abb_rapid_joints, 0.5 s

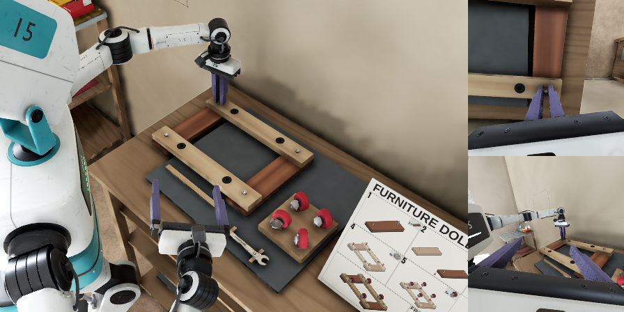R joints 11 57 -8 133 -55 47 -33, 353 -68 255, 15 99 -7, 94 -16 -29, 128. L joints 88 47 -86 53 -92 91 -133, 576 439 59, 0 0 -100, -64 76 0, 14. Torso joints 296. Base. Camera 247 -741 1076, 21 65 -73, 95 -30 1
T_ROB_R: MoveAbsJ [10.9,56.7,-8.2,132.8,-55.1,46.7,-32.9], vmax, fine, tool0;
T_ROB_R: g_MoveTo 128.0;
T_ROB_L: MoveAbsJ [87.9,46.9,-86.3,53.4,-92.2,91.1,-133.4], vmax, fine, tool0;
T_ROB_L: g_MoveTo 13.6;
Set_torso [296.3];
Set_base [0.0,0.0,0.0];

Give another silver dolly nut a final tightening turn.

T_ROB_L: MoveAbsJ [87.9,46.9,-86.3,53.4,-92.2,91.1,-133.9], vmax, fine, tool0;
T_ROB_L: g_MoveTo 28.6;
